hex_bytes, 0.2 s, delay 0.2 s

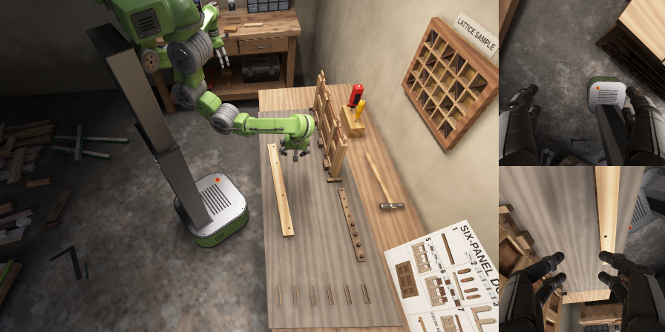R 131 824 728, 1 92 38, -99 -3 11, 51, tips 18 -34 147, 18 34 146, -18 34 147, -18 -34 147. L -240 758 1408, 0 100 0, 58 0 -81, 126, tips 18 74 147, 18 -74 147, -18 -74 147, -18 74 147. Base. Camera 989, -6 78 62, 100 8 0

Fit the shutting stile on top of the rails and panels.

9C99109087FE9D7722983800800800800800800800800800800800800800800800800800800000800800800800800800800800800800800800800800800
